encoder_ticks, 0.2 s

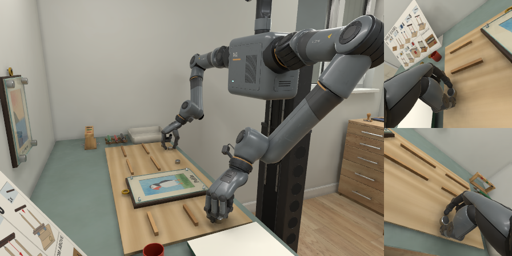R joints 9 91 -76 130 -16 -51 117, 352 -307 27, 0 1 -100, 97 -26 0, 15, tips 17 25 123, 26 69 124, 6 44 74, -13 40 66. L joints 47 90 -108 121 -6 -46 124, 423 349 28, -1 1 -100, -95 -32 0, 13, tips 17 -25 123, 25 -65 125, 6 -44 73, -13 -40 65. Torso joints 729. Base. Camera 735 886 425, -38 -89 -23, -92 39 0
2152,3079,1184,3528,1865,1469,3384,15,17,25,123,26,69,124,6,44,74,-13,40,66,2585,3073,821,3426,1974,1530,3458,13,17,-25,123,25,-65,125,6,-44,73,-13,-40,65,729,0,0,2048

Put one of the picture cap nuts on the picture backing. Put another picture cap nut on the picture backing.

2151,3076,1184,3525,1863,1469,3385,9,17,28,123,24,61,124,6,44,76,-13,40,66,2583,3071,822,3424,1973,1531,3460,9,17,-28,123,25,-61,125,6,-44,75,-13,-40,67,729,0,0,2048
